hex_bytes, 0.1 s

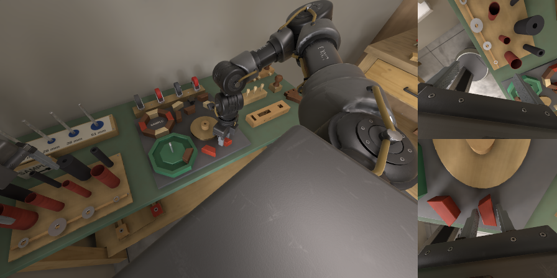R 64 566 398, 0 100 0, 57 0 82, 36. L -386 353 114, 0 100 0, 23 0 97, 110. Camera 1463, 0 82 58, 100 0 0

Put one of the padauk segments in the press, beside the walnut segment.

800800800800800800FFF800800800800800800000
